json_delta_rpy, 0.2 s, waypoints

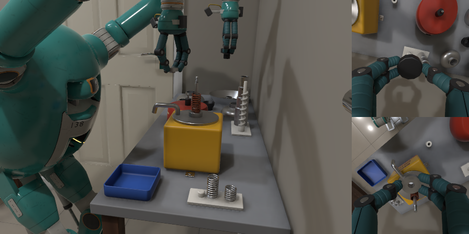R 439 6 265, 1 -1 -100, 41 91 0, 24, tips 0 -21 145, 12 21 146, -12 20 146. L 556 238 303, 0 0 -100, -32 95 0, 34, tips 0 26 145, 12 -25 146, -12 -25 146. Camera 690 -731 368, -29 91 -31, 95 31 1

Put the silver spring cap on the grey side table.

{"right": {"position": {"x": -45.6, "y": 16.6, "z": -25.0}, "rotation": {"roll": -0.1, "pitch": 0.5, "yaw": -1.0}, "grip": 0.08, "thumb": {"thumb_x": 0.0, "thumb_y": 11.8, "thumb_z": -4.3}, "index": {"index_x": 0.0, "index_y": -10.0, "index_z": -3.0}, "middle": {"middle_x": 0.0, "middle_y": -8.2, "middle_z": -2.3}}, "left": {"position": {"x": -0.2, "y": 0.1, "z": -0.1}, "grip": 0.15, "thumb": {"thumb_x": 0.0, "thumb_y": -23.5, "thumb_z": -9.0}, "index": {"index_x": 0.0, "index_y": 17.7, "index_z": -5.4}, "middle": {"middle_x": 0.0, "middle_y": 17.5, "middle_z": -5.3}}}
